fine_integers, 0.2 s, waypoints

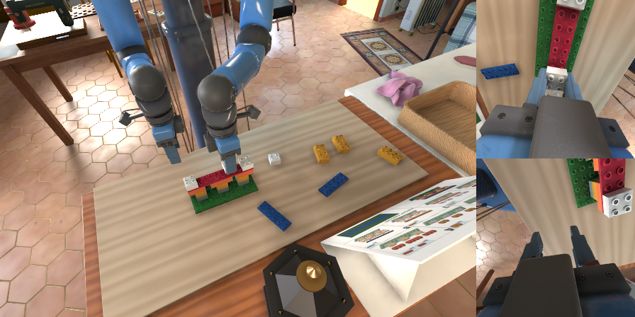R 326 -209 916, 0 0 -100, 98 -21 0, 48. L 435 -88 913, 0 1 -100, -100 6 0, 30. Base. Camera 857 -210 1432, -62 22 -75, 41 91 -7
32569,-20863,91635,-24406,-19760,15,4834,43492,-8832,91340,-21542,22798,45,3035,0,0,0

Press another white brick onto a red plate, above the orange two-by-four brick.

30521,-20968,90209,-24746,-19330,16,4834,43596,-8869,90713,-21530,22825,17,0,-6,0,0
